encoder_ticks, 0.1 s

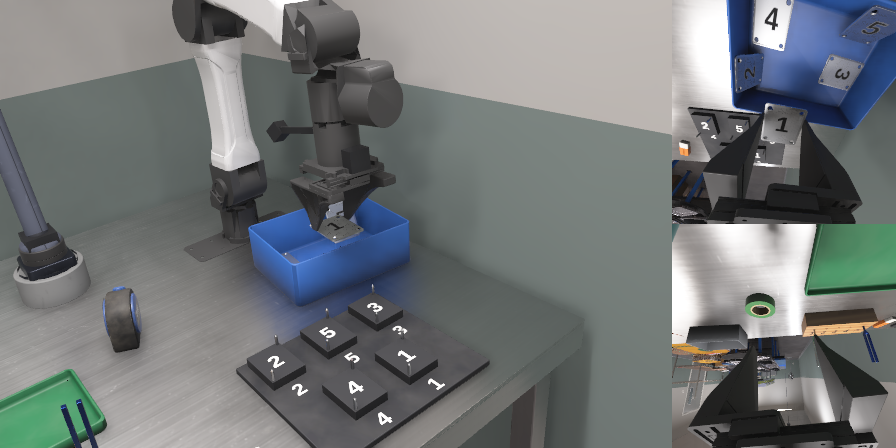R joints -1 -34 135 40 87 -9, 306 -302 122, 64 4 -77, -13 99 -6, 75. L joints -2 -1 107 69 89 -9, 305 312 111, 9 -2 -100, 12 99 -1, 50. Camera 910 -135 476, -71 54 -45, 63 77 -8
2040,1658,3580,2500,3042,1949,75,2024,2039,3267,2831,3059,1948,50

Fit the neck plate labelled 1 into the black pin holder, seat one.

2040,1658,3580,2500,3042,1949,75,2058,2154,3143,2851,3063,1997,40
